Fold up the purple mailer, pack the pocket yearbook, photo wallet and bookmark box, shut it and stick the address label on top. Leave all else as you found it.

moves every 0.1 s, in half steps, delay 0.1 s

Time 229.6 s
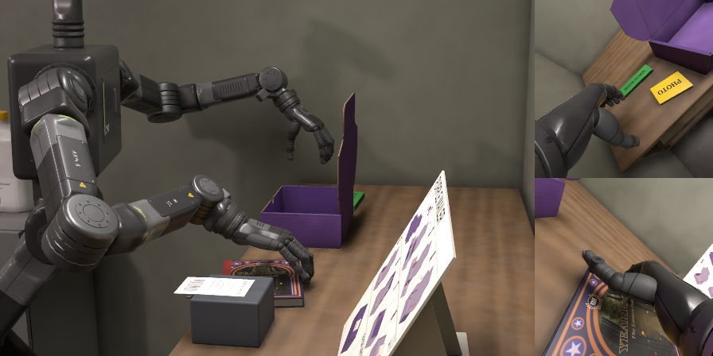C513 R503636627527596496595472487026t607545570i521585625m504586625r488587621l472593607e423592565 L522611793499600500412500547080t515501624i521406626m504406625r487405621l472404607e427576816

R497498500r495496503 B480504500
Rr499496501
Rr504497499
Rr506500498
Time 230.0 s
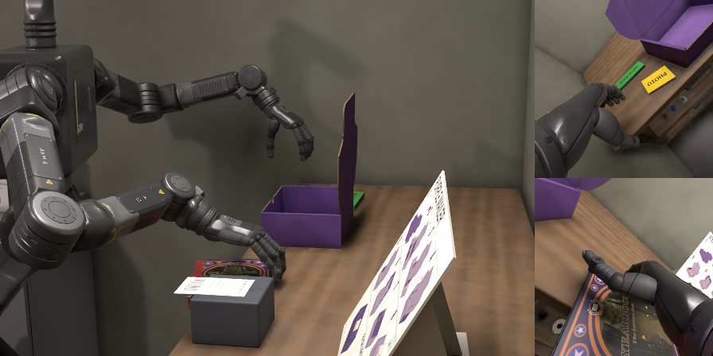C513 R494635629528596496595472487026t607545570i521585625m504585625r483584624l471593608e414592567 L513610796500600499412501547080t515501624i521406626m504406625r487405621l472404607e418577817

Rr504502498
R489494502500500500500r501503499
hold
hold
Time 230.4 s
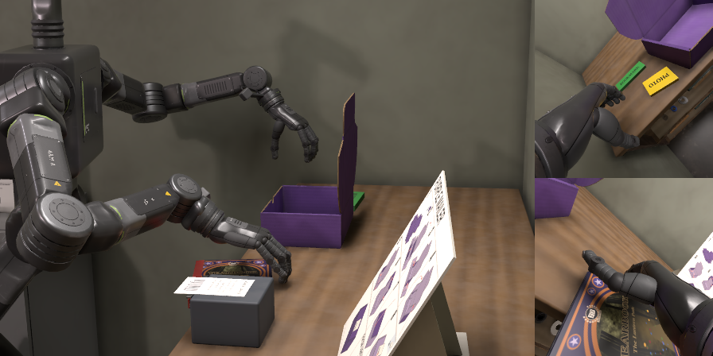C513 R495636629527596496595472487025t607545570i521585625m504585625r488585622l472593607e415592567 L514611796500600500412500547080t515501624i521406626m504406625r487405621l472404607e419577817

hold
R504500498
hold
hold
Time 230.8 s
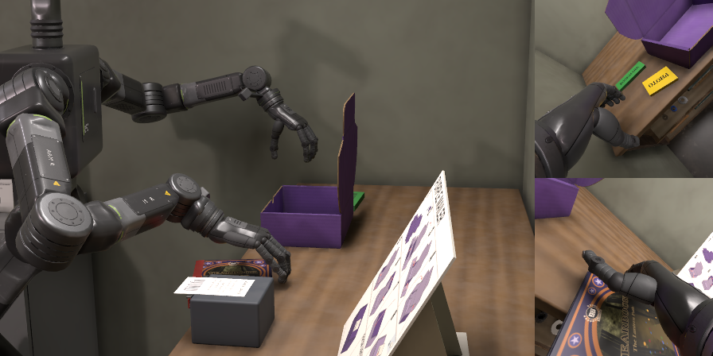C513 R495636629527596496595472487025t607545570i521585625m504585625r488586622l472593607e415592567 L514611795500600500412500547080t515501624i521406626m504406625r487405621l472404607e419577817

R501482498
R507460500
R507434500
R502420501
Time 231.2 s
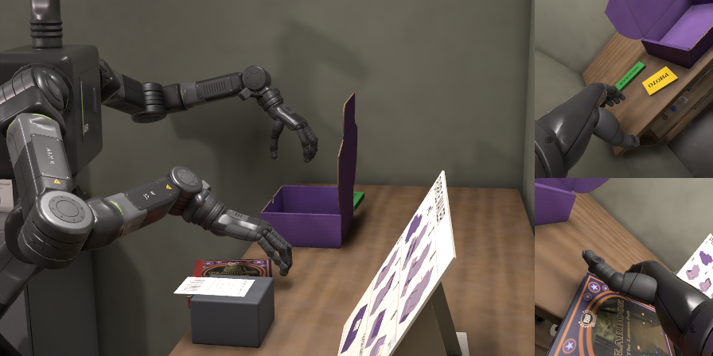C513 R496631629528596496595472487025t607545570i521585625m504585625r488586622l472593607e416592567 L514611795500600500412500547080t515501624i521406626m504406625r487405621l472404607e419577817

R498434499
R498466499
R498492499
hold
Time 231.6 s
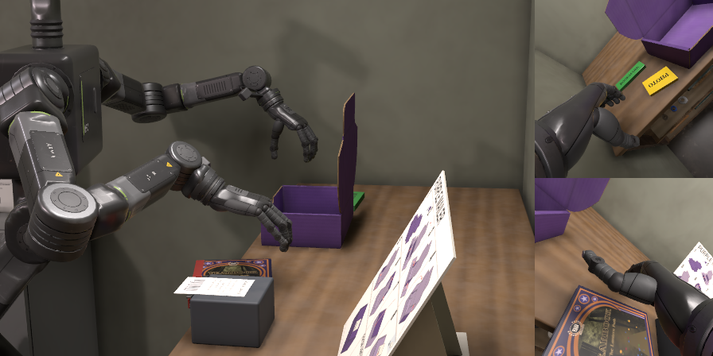C513 R496620629527596496595472487025t607545570i521585625m504585625r488586622l472593607e418588566 L514611796500600500412500547080t515501624i521406626m504406625r487405621l472404607e419577817

hold
R498500499 B498499499
B491496497
B479490492
B465483488
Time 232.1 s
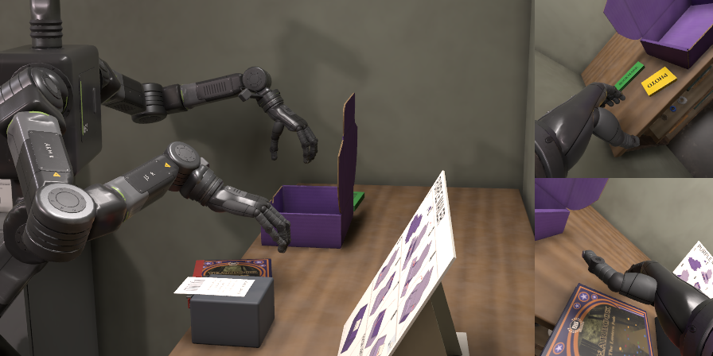C513 R494621628527596496595473487025t607545570i521585625m504585625r488586622l472593607e417588565 L513612794499600499412500547080t515501624i521406626m504406625r487405621l472404607e418577817

B454478483
B447475481
B444474480
B446474481
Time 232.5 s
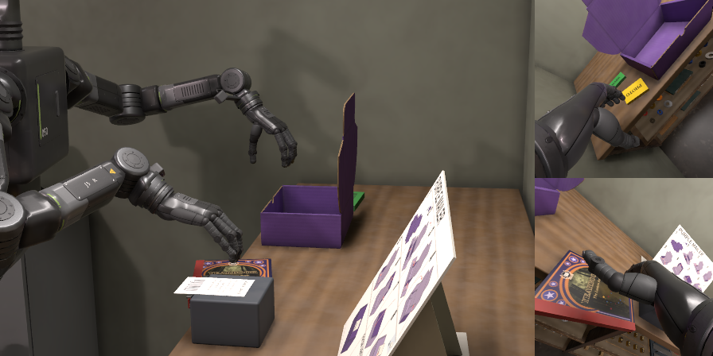C513 R470620613527596495594472482025t607545570i521585625m504585625r488586622l472593607e393588556 L497610778500600500414500552080t515501624i521406626m504406625r487405621l472404607e405576808

B451477482
B459481485
B470486489
B484492494
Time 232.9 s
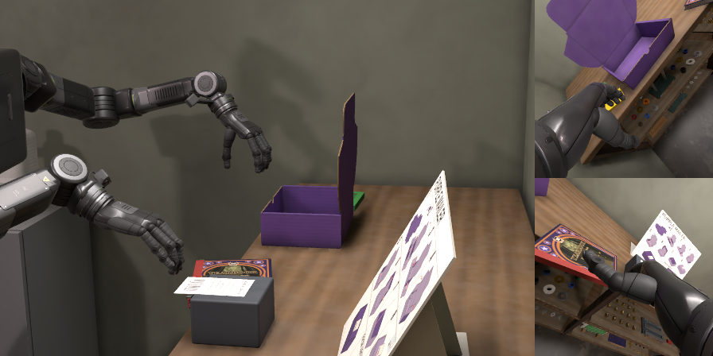C513 R447620601527596494593472477025t607545570i521585625m504585625r488586622l472593607e366588547 L482610764500600500417500556080t515501624i521406626m504406625r487405621l472404607e391577797

B496493495
B503483490
B505467482
B505454475
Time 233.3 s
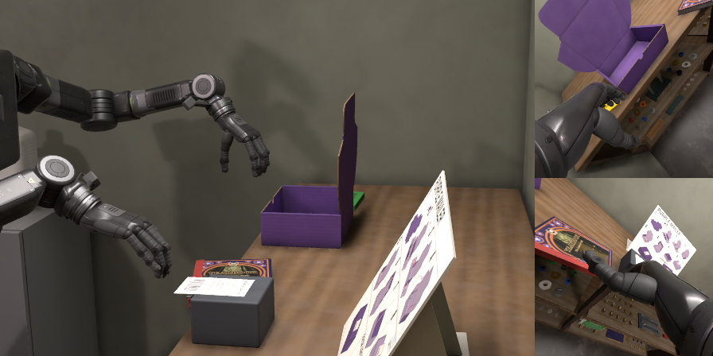C513 R444620595526596492593472475025t607545570i521585625m504585625r488586622l472593607e359588542 L483612758500600499418500558080t515501624i521406626m504406625r487405621l472404607e390577791

B504448472
B504450473
B503461479
B502478488
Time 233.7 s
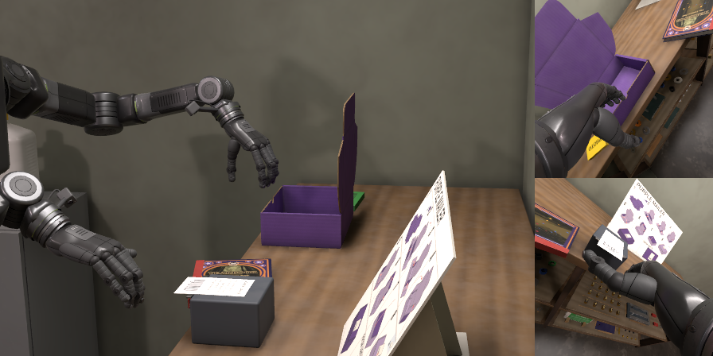C513 R436621564526596491591472468025t607545570i521585625m504585625r488586622l472593607e348588521 L487610723500600500423500564080t515501624i521406626m504406625r487405621l472404607e398577768

hold
hold
hold
hold
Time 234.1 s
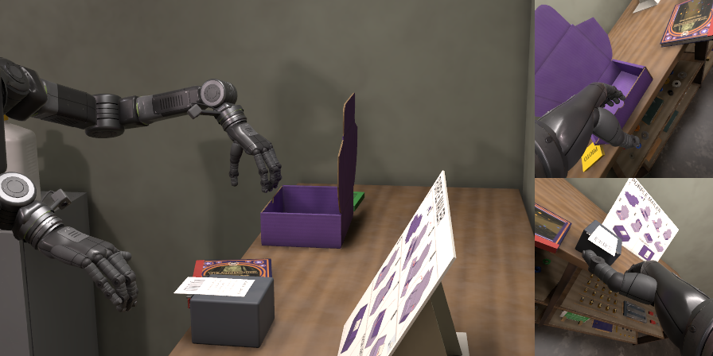C513 R435620562526596490590472467025t607545570i521585625m504585625r488586622l472593607e346589516 L488611721500600499424500565080t515501624i521406626m504406625r487405621l472404607e400577762

hold
hold
hold
hold
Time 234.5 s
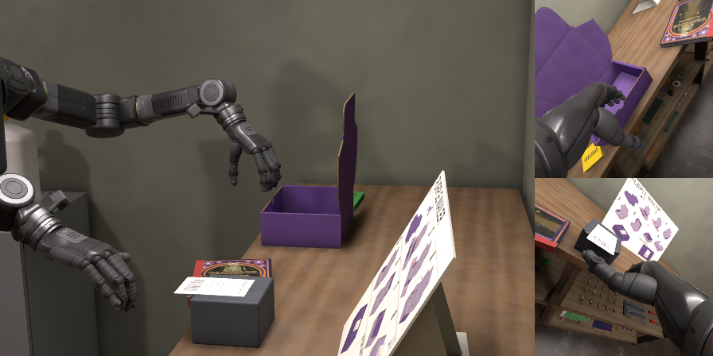C513 R435621561526596490590472467025t607545570i521585625m504585625r488586622l472593607e345588516 L488610719500600500424500565080t515501624i521406626m504406625r487405621l472404607e400577762

hold
hold
hold
Rt488483523i500510500m500510500r500510500l500503499
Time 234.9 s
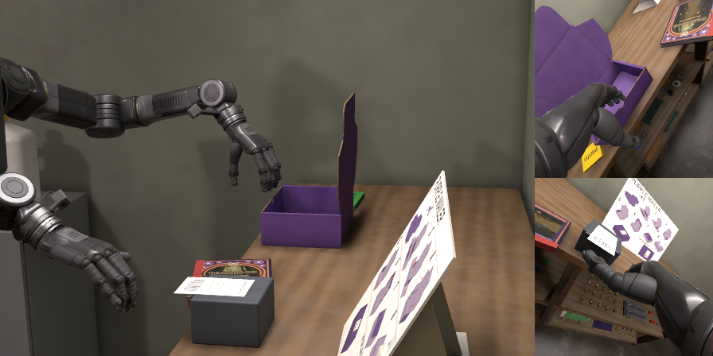C513 R435621561526596490590472467025t607545570i521585625m504585625r488586622l472593607e345588516 L488611720500600500424500565080t515501624i521406626m504406625r487405621l472404607e400577762

Rt467467542i500515500m500515500r500515500l500507497
Rt438455549i500518499m500519500r500516500l500510495
Rt420459533
Rt439475514i500505499r500506500l500505497
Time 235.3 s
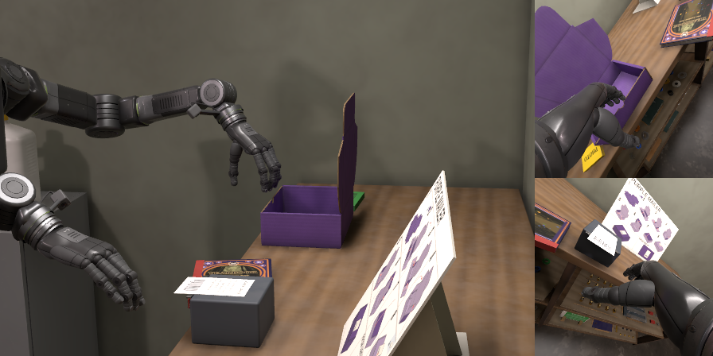C513 R435621561526596490590472467081t565506617i521603625m504602626r488601622l471601604e345588516 L488611720500600500424500565080t515501624i521406626m504406625r487405621l472404607e400577762

Rt464488501r500504500
Rt490495499i500501500m500501500l501503499
Rt496498499
hold
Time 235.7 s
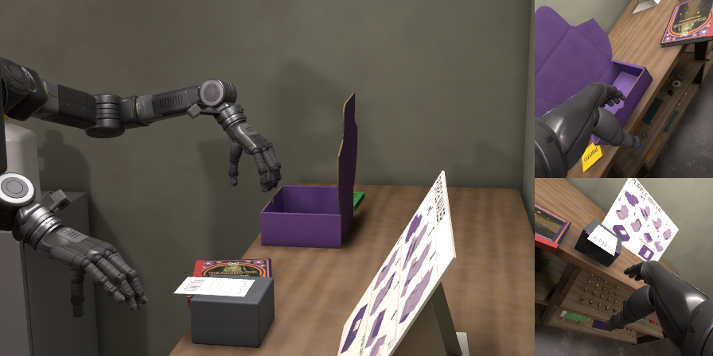C513 R435621561526596490590472467096t517488623i521605624m504606626r487606622l472603603e345588516 L488611720500600500424500565080t515501624i521406626m504406625r487405621l472404607e400577762

R500500520499496494500t499506502i500495501m500495500r500495500l500498501
R504500560499490487500t499507502i500495501l500497502
R505502595499484482500t500508501
R507500606496482478500i500501499m500496500r500496500
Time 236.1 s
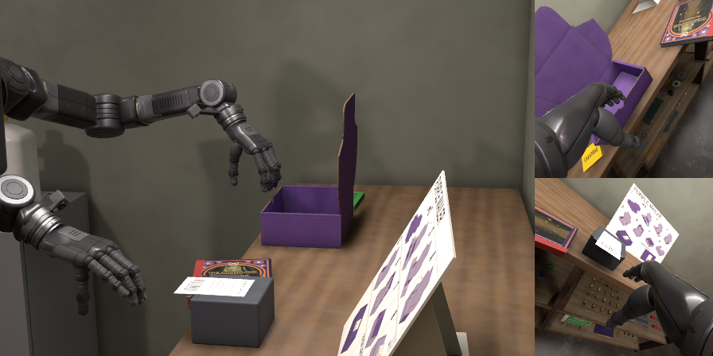C513 R436621568531595491590467471092t515493624i521597627m504602626r487602622l472602604e347591518 L488611720500600500424500565080t515501624i521406626m504406625r487405621l472404607e400577762

R507502606496482478500m500496500r500496500l500497501e534558552
R506502604496484478500m500496500r500496500l500496502e533552554
R506502604496484478500i500508498m500497500l500498501e532550558
R506502604496482478500m500501500l500501500e528548560
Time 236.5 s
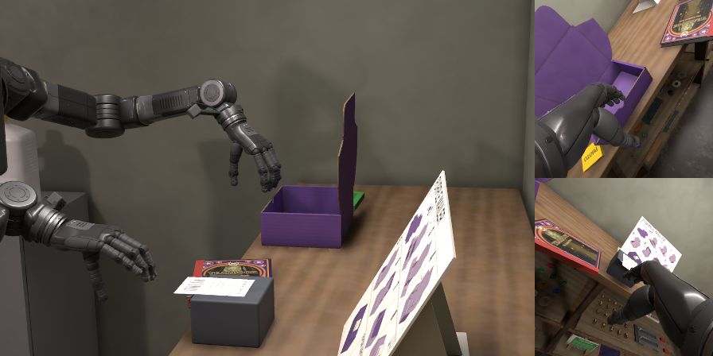C513 R438621589546588493587453482084t516498625i521595627m504598626r488598622l472599605e353603528 L488611720500600500424500565080t515501624i521406626m504406625r487405621l472404607e400577762

R506504604496482478500t500506501i500502500m500497500l500499501e525546560
R507504602498482479500t499500500i500502500m500499500l500501500e524542562
R507502602498482479500i500497500m500499500l500498501e524536562
R506502604496482478500i500498499e524532562
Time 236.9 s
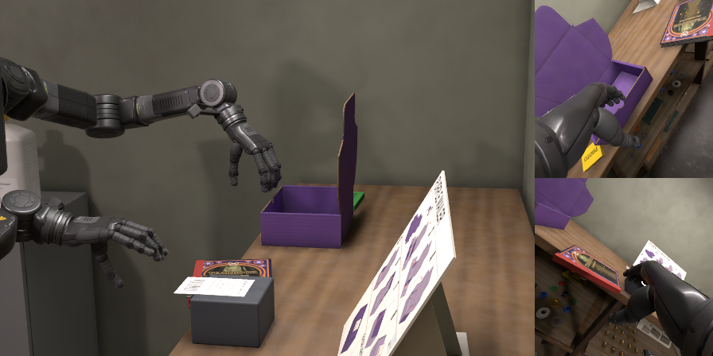C513 R440621610559581497580441494084t515500625i521601626m504596626r488597622l472599605e359612540 L488611720500600500424500565080t515501624i521406626m504406625r487405621l472404607e400577762

R503502581499486482500i500499500
R501500543500492490500
Ri501505498
hold
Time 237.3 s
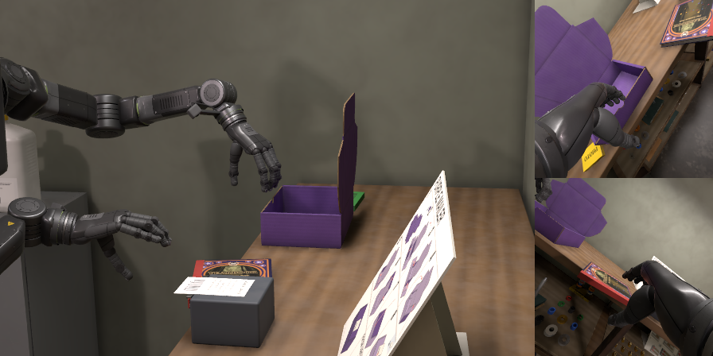C513 R441621624567574501574433501083t515497624i520595627m504596626r488597622l472597606e362617550 L488611720500600500424500565080t515501624i521406626m504406625r487405621l472404607e400577762

hold
Rt500507501i500505499m500498500
Rt501516501i500501500m500496500
Rt501523501i500496501m500494500
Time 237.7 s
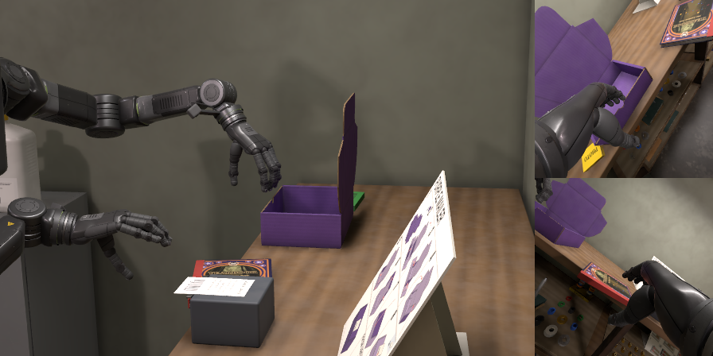C513 R441621624567574501574433501081t515500625i521597627m504595626r488597622l472597606e362617550 L488611720500600500424500565080t515501624i521406626m504406625r487405621l472404607e400577762

R500498497t500494499i500505499m500502500
Ri500503498
hold
Ri500502499
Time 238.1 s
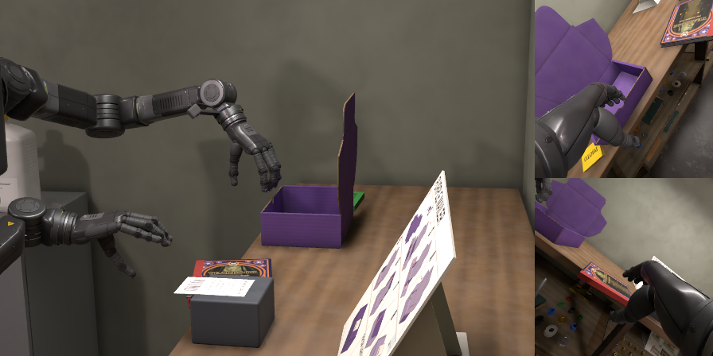C513 R441621624567574501574433501081t515501625i521597627m504596626r488597622l472597606e362617549 L488611720500600500424500565080t515501624i521406626m504406625r487405621l472404607e400577762

hold
R500502497500500497500t500502500i500504498m500497500r500497500l500498501
R506512499501500486500t500505500i500509498m500495500r500496500l500496502
R511526498501500471500t500505500r500496500
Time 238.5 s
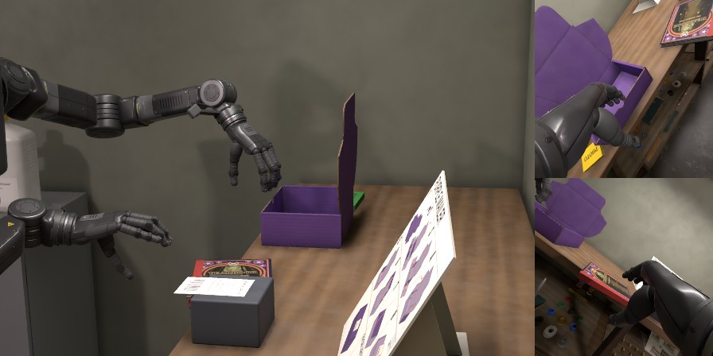C513 R441622624568573501573432501082t515498624i521595627m504595626r488596622l472596607e362617549 L488611720500600500424500565080t515501624i521406626m504406625r487405621l472404607e400577762

R513536499501500461500t500505500m500495500r500496500l501496502
R516536499501500458500t500505500m500495500r500496500l501496501e485512511
R516536502501500458500t500505500m500495500r500496500l501495501e495512516
R519534501499500460500t500505500m500495500r500496500l500495500e505510524
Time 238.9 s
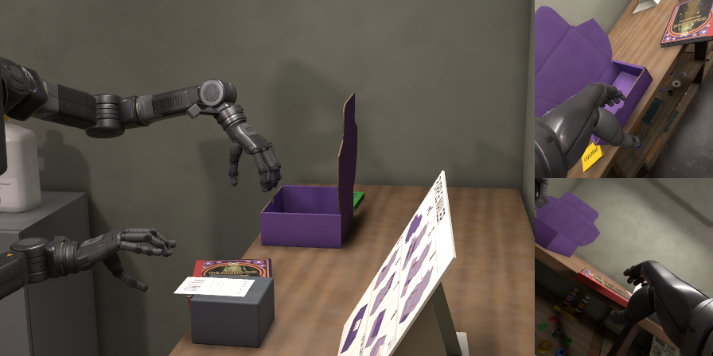C513 R445628624584554501554416501076t515505624i521602625m504589626r488591622l473589609e358619550 L488611720500600500424500565080t515501624i521406626m504406625r487405621l472404607e400577762

R527536500499500460500t500505500m500495500r500495500l499499500e515510533
R538530498501500461500t500504500m500495500r500495500l499501499e529506538
R547520500501500471500t500504500m500495500r500495500l499503498
R552508500501500486500t500504500m500495500r500495500l499503498
